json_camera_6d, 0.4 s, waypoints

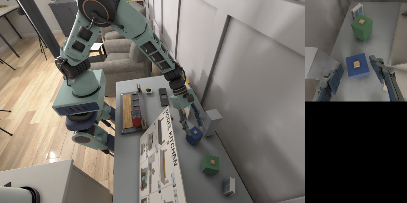R 198 121 659, 40 89 23, -81 46 -36, 69. Base. Camera 698, -5 -68 -73
{"arm": {"position": [0.198, 0.121, 0.659], "rotation": [0.428, 0.046, -0.903, -0.812, 0.458, -0.362], "gripper": 0.069}, "base": [0.000, 0.000, 0.000]}

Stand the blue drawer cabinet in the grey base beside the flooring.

{"arm": {"position": [0.212, 0.163, 0.684], "rotation": [0.427, 0.045, -0.903, -0.812, 0.458, -0.361], "gripper": 0.069}, "base": [0.000, 0.000, 0.000]}
